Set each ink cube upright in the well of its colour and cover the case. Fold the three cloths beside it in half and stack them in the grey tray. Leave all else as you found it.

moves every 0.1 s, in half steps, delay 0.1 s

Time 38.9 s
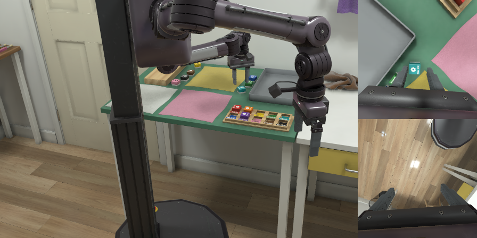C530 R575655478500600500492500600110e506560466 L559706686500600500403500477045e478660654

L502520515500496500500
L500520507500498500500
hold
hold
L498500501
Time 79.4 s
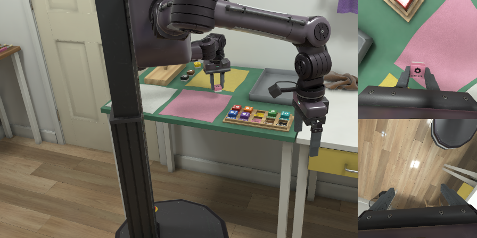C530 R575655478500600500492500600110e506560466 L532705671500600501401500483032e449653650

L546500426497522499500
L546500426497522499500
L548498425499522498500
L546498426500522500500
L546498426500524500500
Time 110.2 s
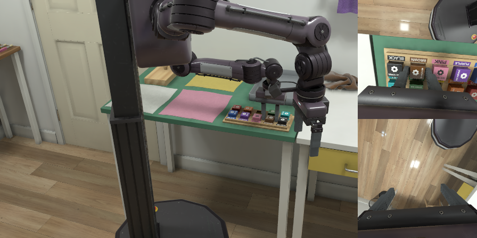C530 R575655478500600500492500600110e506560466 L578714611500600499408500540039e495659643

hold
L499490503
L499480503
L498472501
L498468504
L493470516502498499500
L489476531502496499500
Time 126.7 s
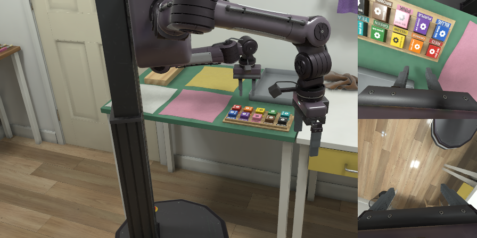C530 R575655478500600500492500600110e506560466 L559702648501600500401501517039e470659655

L452494577501474502500
L452494577500474500500e464492480
L452492577500474500511e470492474
L451492576501474502500
L451494576501474502500
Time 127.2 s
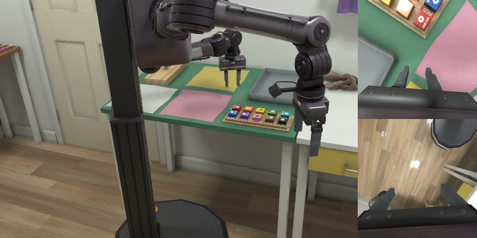C530 R575655478500600500492500600110e506560466 L546700669500600499400500492039e460657650

L452494577500474500500
L452492577500474500500
L449494577500474500500
L448494575502474499500
L443496571501476502500
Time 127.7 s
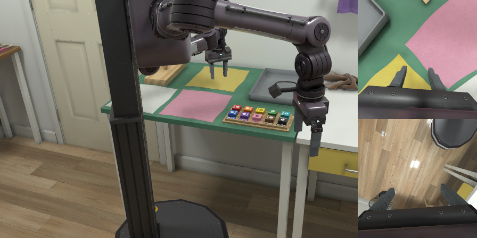C530 R575655478500600500492500600110e506560466 L532698690500600499406500467050e458656644

L438498567501476502500
L437500565500476500500
L437500565500476500500
L435498566501476502500
L434498565501476502500
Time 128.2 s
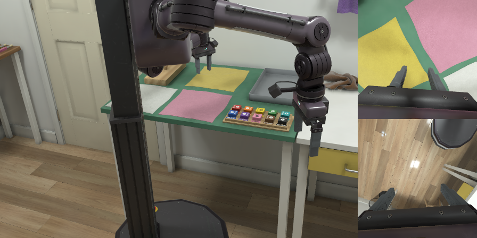C530 R575655478500600500492500600110e506560466 L514697710500600499417500444050e463658641

L435498566500476500500
L435500566500476500500
L436500564501476502500
L436498564501478502500
L434498565501476502500
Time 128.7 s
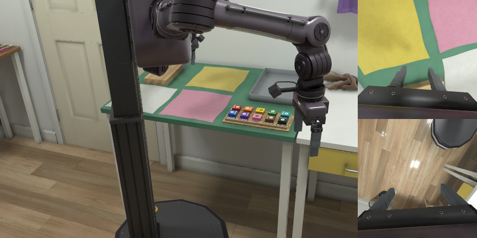C530 R575655478500600500492500600110e506560466 L498697725500600499431499428050e467659646

L435500566502476499500
L434500565502476499500
L436498564501476502500
L439498562501478502500
L444500557500480500500
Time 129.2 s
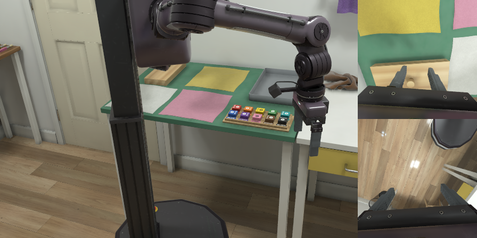C530 R575655478500600500492500600110e506560466 L479696745500600500451500413050e471658662

L453504546500484500500
L465510534501488502500
L479520520501492502500
L491526508
L497522502
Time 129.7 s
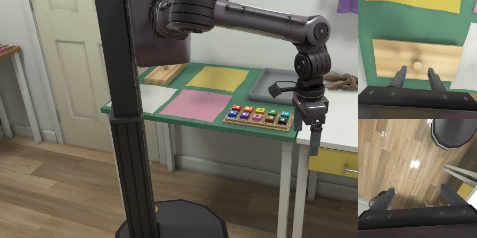C530 R574655478500600500492500600110e506560466 L469699754500600499461499408050e473657669

L497514499
hold
hold
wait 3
L499502498
hold
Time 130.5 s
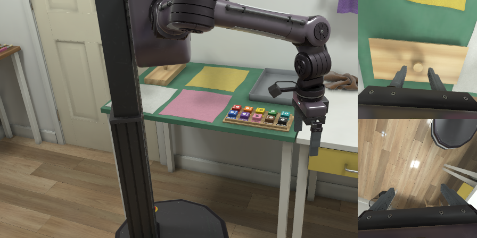C530 R575655478500600500492500600110e506560466 L469702754500600500461500408050e474657668

hold
hold
L497508499
L497516499
L499524498
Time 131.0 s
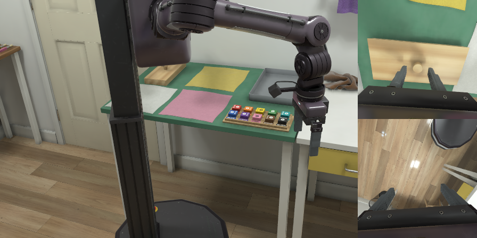C530 R575655478500600500492500600110e506560466 L469704754500600500462500408050e475657668

L499528498502500499500
L497526499
L497520499
L498510501
hold
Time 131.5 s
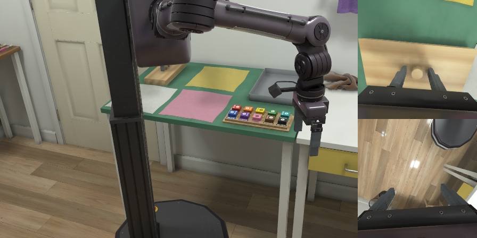C530 R575655478500600500492500600110e506560466 L469710754500600500462500408050e478658667

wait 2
L498500501500500500460
L498500501500500500460
L499500498499500498460
hold
L498500501500500500460
L498500501
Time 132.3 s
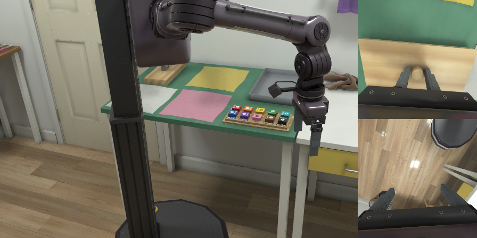C530 R575655478500600500492500600110e506560466 L469710754501600500462500408027e479658668

hold
hold
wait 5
L498490501
L498480501
L498470501
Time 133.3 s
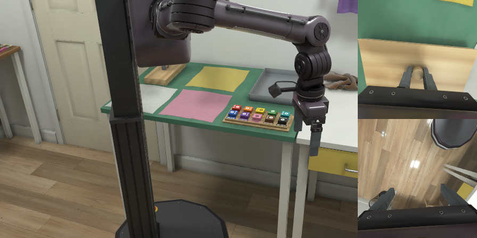C530 R575655478500600500492500600110e506560466 L469709754500600500462500408025e478658668

L497464499
L499456498
L504452495
L515460486500504500500
L527474476500510500500
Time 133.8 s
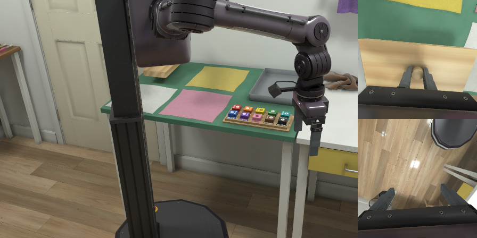C530 R574655478500600500492500600110e506560466 L471698753500600500461500408025e472657667

L540486466500516500500
L546494460500518500500
L548498456500518500500
L551500456499518498500
L551500456499518498500
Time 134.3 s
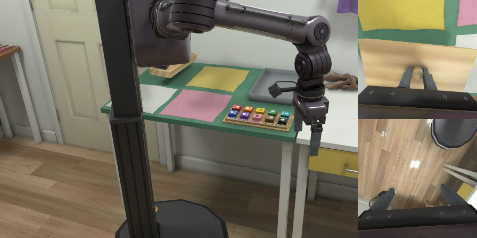C530 R575655478500600500492500600110e506559466 L484696742500600501446500416025e470659658

L549500458500518500500
L549498458500518500500
L549498458499518498500
L549500458497518499500
L549500458500518500500
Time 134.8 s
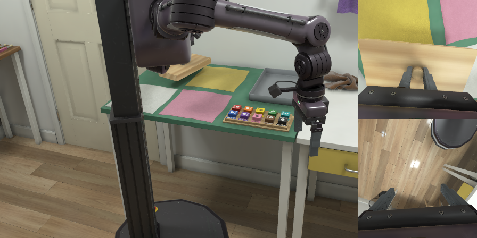C530 R575655478500600500492500600110e506560466 L497696731500600500434500425025e469659651

L549500458500520500500
L550498459500518500500
L549498458499518498500
L549500458499518498500
L551500456500518500500
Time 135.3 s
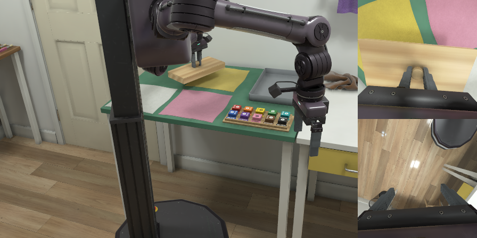C530 R575655478500600500492500600110e506560466 L511696719500600500421500438025e466659646

L550498459500518500500
L548498460499520498500
L550498459499520498500e496500512
L549500458500518500500
L548500456500518500500
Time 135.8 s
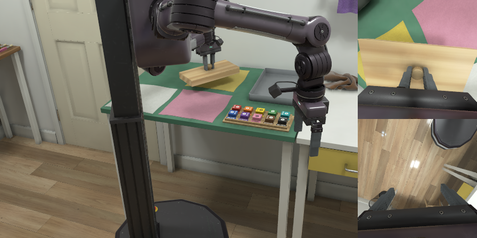C530 R575655478500600500492500600110e506560466 L525696707500600501411500454025e464658647

L544498453499518498500
L536498449499518498500
L531498445500518500500
L527500441500518500500
L524500440497516499500
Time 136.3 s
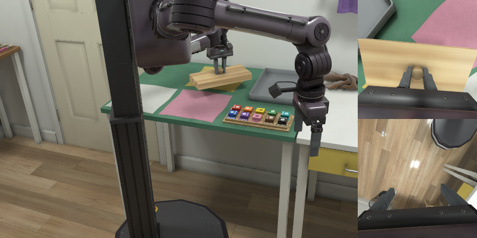C530 R575655478500600500492500600110e506560466 L537696693500600501405500470025e462658650

L524498440497516499500
L527498441500518500500
L527500441500518500500
L524500440499518498500
L525498442499518498500
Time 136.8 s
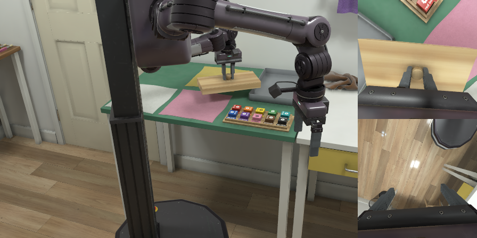C530 R575655478500600500492500600110e506560466 L544696676500600501401500486025e460657653

L527498441499516498500
L527498441498516501500
L524498440498518501500
L524498440499518498500
L524498440499518498500
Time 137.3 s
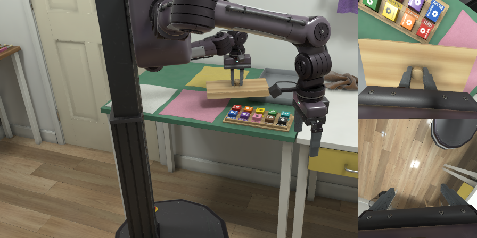C530 R575655478500600500492500600110e506560466 L553696657500600500400500504025e465658657

L526498439500518500500
L527498441500516500500
L525500442499516498500
L524498440497518499500
L526498439498518501500
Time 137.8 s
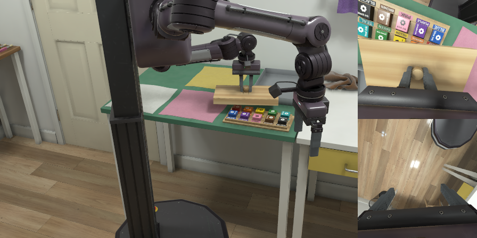C530 R575655478500600500492500600110e506560466 L560696640500600500402500521025e474659657

L527498441500518500500
L527498441499518498500
L523500443499516498500
L520502450499514498500
L515510464499510498500
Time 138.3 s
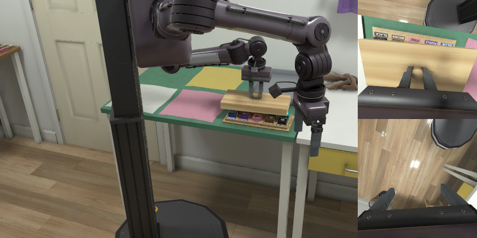C530 R575655478500600500492500600110e506560466 L567697625500600501406500535025e483660655

L508516479498506501500
L502516492498504501500
L501512497
hold
hold
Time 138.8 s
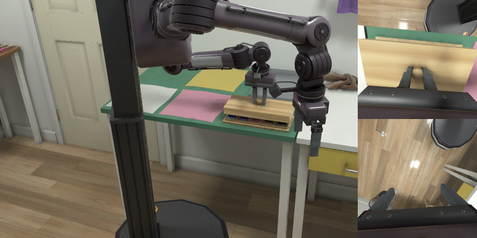C530 R575655478500600500492500600110e506560466 L569701621500600500408500539025e486660651

hold
hold
hold
L498498504
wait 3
L496502500
L494506499
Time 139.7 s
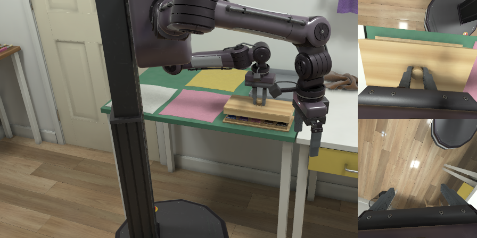C530 R575655478500600500492500600110e506560466 L569701621500600500408500539025e486660651

L494510499
L496510500
L498508501
L498508501
L498508501
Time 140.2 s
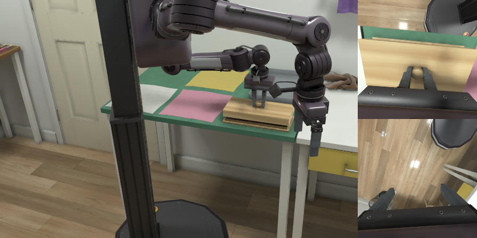C530 R575655478500600500492500600110e506560466 L569704620500600500408500539025e485660651

L497506502
hold
hold
hold
L500500500502502499500
L500504500
